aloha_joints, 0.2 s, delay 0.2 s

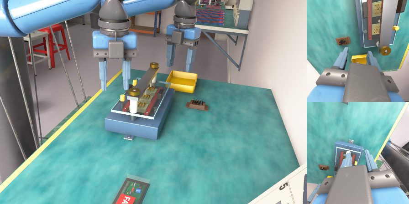R joints -19 -13 124 0 -111 81, 333 -131 160, 1 0 -100, -89 -46 -1, 42. L joints -12 3 104 0 -107 -95, 444 141 139, 0 0 -100, -96 29 0, 58. Torso joints 822. Base. Camera 565 -693 425, -21 87 -45, 96 26 6
[-0.202, 0.056, 1.808, 0.001, -1.866, -1.663, 0.61, -0.323, -0.225, 2.164, -0.001, -1.932, 1.419, 0.45, 0.822, 0.000, 0.000, 0.000]

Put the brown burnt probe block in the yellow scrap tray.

[-0.184, 0.185, 1.591, 0.000, -1.774, -0.848, 0.61, -0.210, -0.319, 2.239, -0.001, -1.913, 0.482, 0.45, 0.822, 0.000, 0.000, 0.000]
